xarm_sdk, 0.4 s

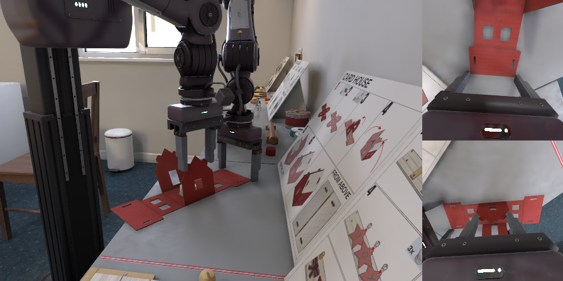R 477 -33 88, 0 0 -100, -20 -98 0, 63. L 483 134 12, 0 0 -100, -98 21 0, 101. Base. Camera 838 -504 310, -54 79 -29, 82 57 1
right.set_servo_cartesian([476.7, -32.5, 87.7, 180.0, -0.2, -11.7])
right.set_gripper_position(489)
left.set_servo_cartesian([483.0, 133.9, 12.1, -180.0, 0.3, -102.0])
left.set_gripper_position(781)
base.move(0.0, 0.0, 0.0)

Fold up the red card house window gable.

right.set_servo_cartesian([449.5, -26.8, 74.9, 180.0, 0.0, -11.6])
right.set_gripper_position(470)
left.set_servo_cartesian([482.5, 133.7, 9.2, -180.1, 0.2, -101.8])
left.set_gripper_position(766)
